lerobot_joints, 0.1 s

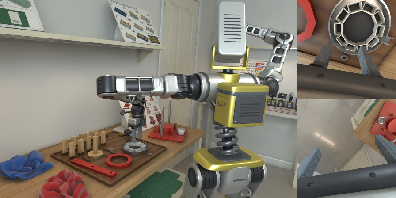R joints -21 142 52 84 -42 108 -144, 378 -244 518, 0 0 -100, 0 100 0, 110. L joints 62 93 -87 132 -107 71 91, 269 350 90, 0 0 -100, 75 -67 1, 50. Torso joints 466. Base. Camera -788 583 522, 95 -26 -20, -26 -97 4
{"right_j1.pos": -21.4, "right_j2.pos": 142.5, "right_j3.pos": 52.3, "right_j4.pos": 83.7, "right_j5.pos": -41.9, "right_j6.pos": 107.7, "right_j7.pos": -144.3, "right_grip.pos": 100, "left_j1.pos": 61.6, "left_j2.pos": 92.5, "left_j3.pos": -86.6, "left_j4.pos": 132.3, "left_j5.pos": -106.5, "left_j6.pos": 70.6, "left_j7.pos": 90.9, "left_grip.pos": 46, "t1.pos": 466.5, "forward.pos": 0.0, "left.pos": 0.0, "turn_left.pos": 0.0}

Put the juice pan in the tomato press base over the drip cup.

{"right_j1.pos": -21.4, "right_j2.pos": 142.5, "right_j3.pos": 52.2, "right_j4.pos": 83.7, "right_j5.pos": -41.9, "right_j6.pos": 107.7, "right_j7.pos": -144.3, "right_grip.pos": 100, "left_j1.pos": 59.1, "left_j2.pos": 95.9, "left_j3.pos": -88.6, "left_j4.pos": 129.9, "left_j5.pos": -107.5, "left_j6.pos": 65.9, "left_j7.pos": 94.8, "left_grip.pos": 46, "t1.pos": 466.5, "forward.pos": 0.0, "left.pos": 0.0, "turn_left.pos": 0.0}
